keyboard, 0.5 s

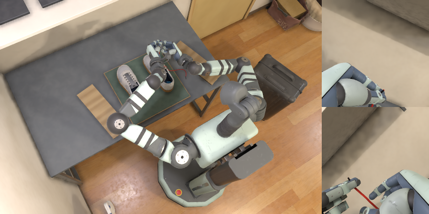R 68 1173 748, -99 -14 -3, -3 0 100, 8, tips 13 24 104, 13 54 105, 6 36 62, -8 34 56. L 68 1130 750, 51 27 82, 85 1 -53, 0, tips 11 -38 105, 14 -45 106, 5 -38 55, -8 -36 48. Base. Camera 2260, 6 94 35, 100 -6 0

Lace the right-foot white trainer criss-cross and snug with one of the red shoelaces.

R> a4 x6 thumb -1 4 0 index 0 -4 0 middle -1 0 0
